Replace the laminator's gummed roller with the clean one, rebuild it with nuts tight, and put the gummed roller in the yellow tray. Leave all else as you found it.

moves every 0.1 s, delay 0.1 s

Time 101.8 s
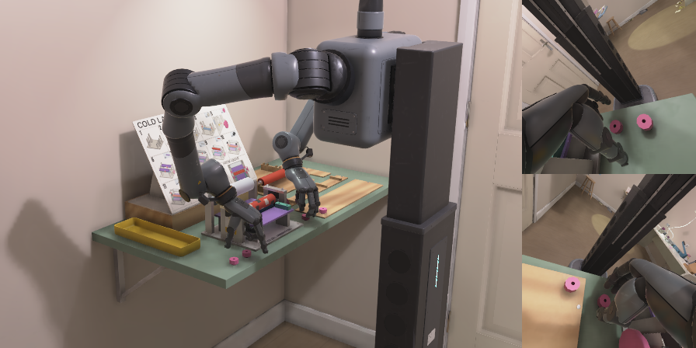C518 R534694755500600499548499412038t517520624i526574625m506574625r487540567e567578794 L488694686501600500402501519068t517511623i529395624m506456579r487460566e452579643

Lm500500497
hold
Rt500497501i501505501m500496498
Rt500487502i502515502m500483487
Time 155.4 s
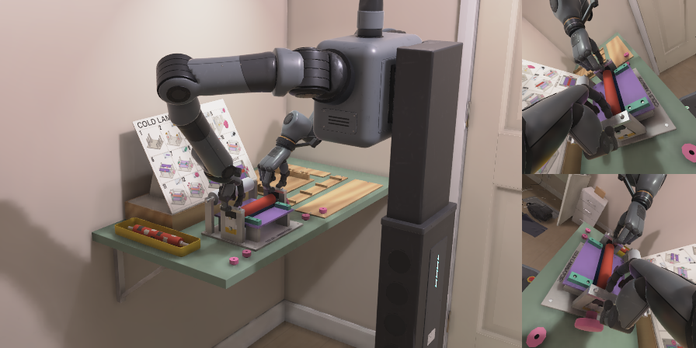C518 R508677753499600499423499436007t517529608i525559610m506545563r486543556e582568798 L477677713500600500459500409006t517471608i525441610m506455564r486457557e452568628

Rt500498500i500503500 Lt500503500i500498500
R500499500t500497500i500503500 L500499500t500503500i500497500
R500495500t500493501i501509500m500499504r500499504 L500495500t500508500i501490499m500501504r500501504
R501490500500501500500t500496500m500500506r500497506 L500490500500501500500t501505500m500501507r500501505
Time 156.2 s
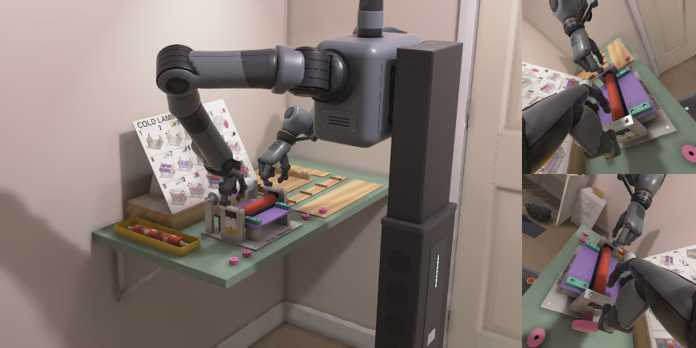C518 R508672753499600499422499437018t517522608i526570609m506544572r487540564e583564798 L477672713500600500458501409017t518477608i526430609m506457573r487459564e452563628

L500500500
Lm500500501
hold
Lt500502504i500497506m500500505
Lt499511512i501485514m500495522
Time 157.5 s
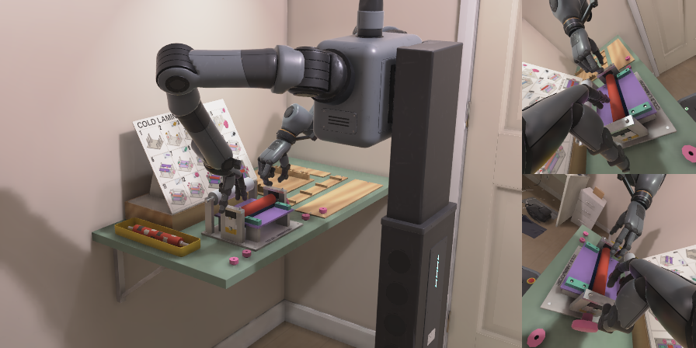C518 R508672753500600499423499437018t517522608i526570609m506544575r487540566e583563798 L477672713500600500458500409096t517513622i529394623m506394625r487460567e452562629

Rt500489512i501515513m500505522
Rt500476515i502528514m500529543
Rt500470510i503530507m500552542
Rt500476502m500555524
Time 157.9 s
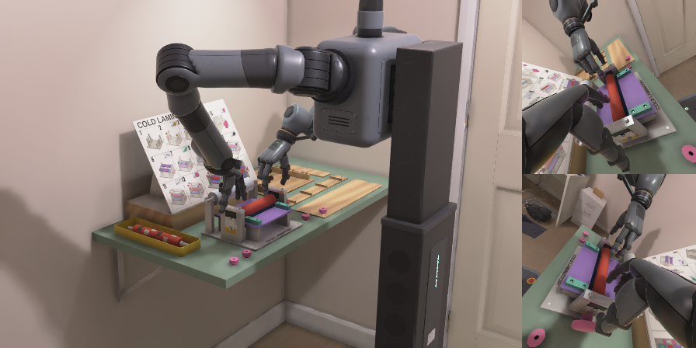C518 R508672753500600499423499437069t517499623i528599625m506570618r487540566e583563798 L477672713500600500458500409096t517513622i529394623m506393624r487460567e452562629

Rm500534505
Rm500516500
hold
R500499500500499500500t500502501i500498501m500495501 L500499500t500497501i500503501m500503500
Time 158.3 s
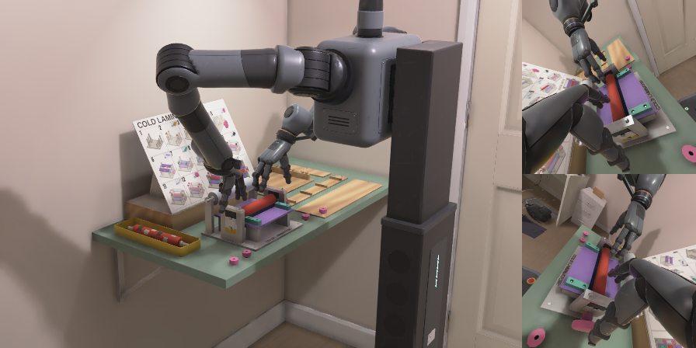C518 R508672753500600499423499437096t517487622i529606623m506605624r487540566e583563798 L477672713500600500458500409096t517513622i529394623m506393624r487460567e452562629

R502495500500496500500t500508502i499492501m500488500 L501497498500503500500t500492502i499508501m500509500
R506491501500491500500t500511502i499489501m500489500 L503494495500509500500t500489501i499511501m500513500
R514489501500480500500t500511501i499488500m500489500 L507493488500520500500t500489501i499512500m500513500
R520490501500470500500t500512500i499489500m500488500 L509492482500529500500t500488500i499511500m500513500
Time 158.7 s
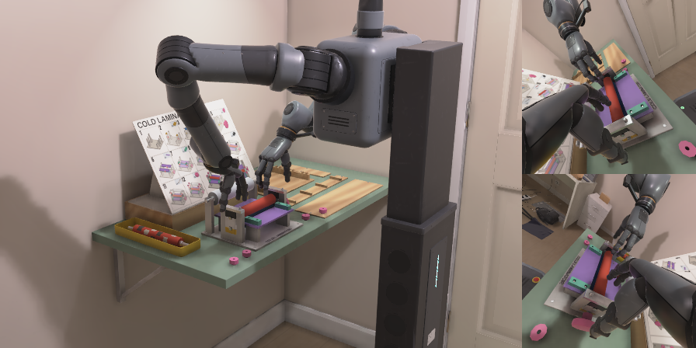C518 R511668753499600499434498425079t517498624i528594625m506593625r487540566e583559797 L479670710500600501445501417079t517502624i528406625m506406624r487460567e452554635

R519494502500471499500t500510500i499488500m500488500 L507495481500528500500t500488500i499512500m500512500e505476527
R515499502500476499500t500510500i499488500m500488500 L505499483499523499500t500489500i499512500m500512500e501496508
R513501500500479499500t500511500i499488500m500489500e497503500 L505502483498521499500t500489500i499511500m500512500e500501506
R513501499501479499500t500510500i500495500m500495500e500507501 L505502484499521499500t500490500i500505500m500505500e500503506
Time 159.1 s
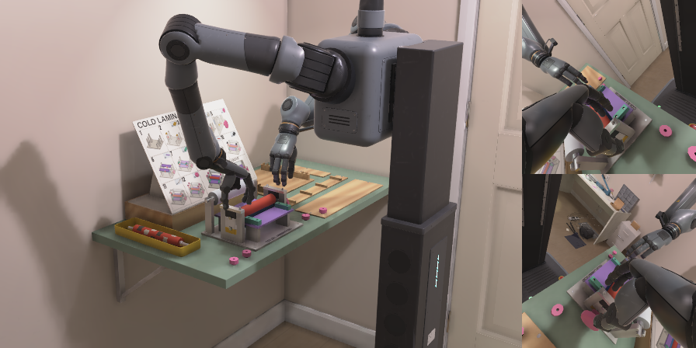C518 R517667754499600498463498407054t517509624i527581625m506579625r487540566e581557797 L481668704500600501421501439053t517489624i527420625m506420624r487460567e453548641

R519506501501472499500t500509500i500495500m500496500 L508505481499528500500t500492500i500505500m500505500e500504510
R525513502500463500500t500501499m500497499 L512511476499536500500t500499500m500502500e500508517
R526523503500460500500t500499500i500499500m500499500e480516498 L512520474499539500500i500501500m500501500e499517518
R524532502500462499500t500500499i500499500m500499500e479524497 L510529475499537500500t500499500i500501500m500501500e498528516
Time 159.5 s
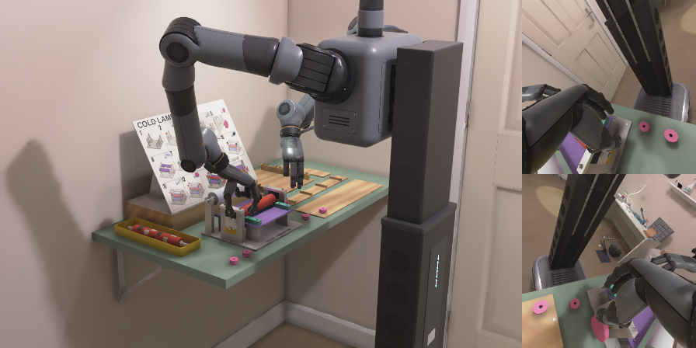C518 R526671755499600499509499400040t517517624i526574625m506573624r487540566e579560797 L485672694501600501402501481040t517482624i526426625m506426624r487460567e453550646

R518538500500471499500t500508499i500497499m500497499r500500499 L508537480499529499500t501492498i500504499m500503499r500500499e498537513
R512541500501481499500t500503500i500499500m500501500r500500501 L506540487500519499500t500499500i500501500m500500501r500501500e499541510
R507533500501490500500t500504500i500497500m500499500r500500499 L504532493500510500500t499500500m500499500r500501500e500535503
R503521499500496500500t500499501i500501501m500502501r500500501 L502521497r500500501e500525497
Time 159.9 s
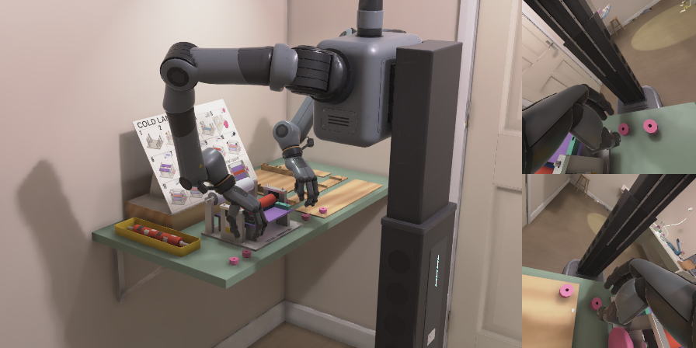C518 R533687755500600499546499411036t517521623i526573624m506573624r487540567e570571795 L488687687502600500402502518035t517479623i526427625m506427625r487460567e453564651

R501511499500499500500i500501500m500501500 L501511500r500499500e500514496
L501503500
Lt501500500
hold
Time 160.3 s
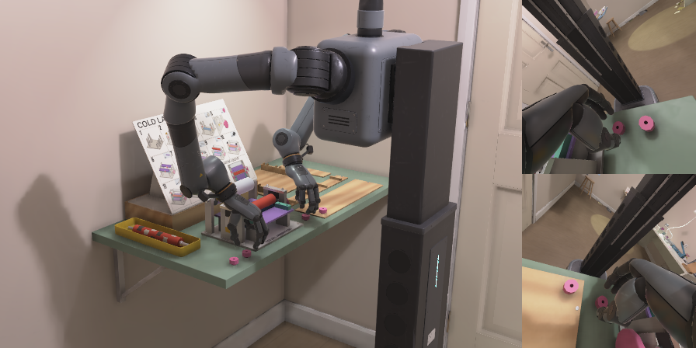C518 R534691755500600499547499412037t517520624i526574625m506574624r487540567e567575794 L489691686501600500402501520037t517480623i526427625m506426624r487459567e453571650

hold
R499506499 L500507499e500507496
R499512498 L499513498e501515495
R500515498 L499515498e501516494
R500513499 L500513499e502516498
